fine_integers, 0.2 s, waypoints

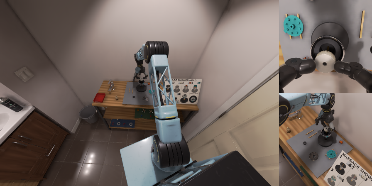R 849 -189 181, -6 -9 -99, 49 86 -11, 31, tips 0 -29 158, 30 95 176, 0 25 160, -30 95 176. Camera 14 173 908, 63 -25 -73, -37 -93 0
84915,-18942,18148,-8006,-30026,1618,3146,0,-2940,15825,3034,9475,17607,0,2536,15960,-3034,9475,17607

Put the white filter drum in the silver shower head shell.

84836,-18908,17629,-8002,-30020,1662,1647,0,-2305,15550,3034,9566,17587,0,1720,15683,-3034,9566,17587
